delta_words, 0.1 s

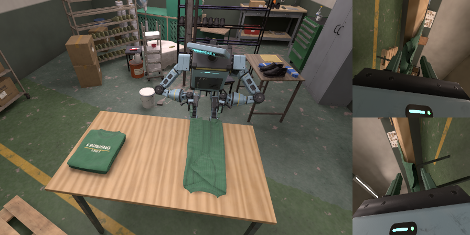R 142 1040 1269, 2 19 -98, 0 98 19, 50. L 376 1026 1239, -31 18 -93, -5 -98 -18, 50. Base. Camera 1045, 1 65 76, 100 -1 0

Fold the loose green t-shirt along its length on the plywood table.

R right 1 tipaway 0 L right 0 tipaway 0 B500500500
